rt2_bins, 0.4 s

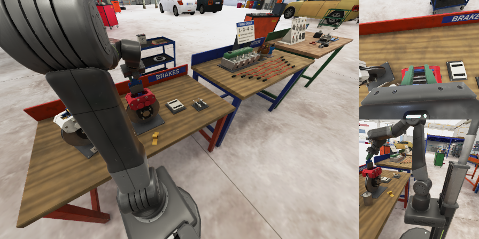R 588 -210 361, 58 -2 -81, -5 -100 -1, 27. Base. Head -36 47. Camera -104 -47 713, 56 -40 -73, -58 -81 0

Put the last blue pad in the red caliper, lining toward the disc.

0 128 128 108 128 128 128 255 128 128 128 128 128
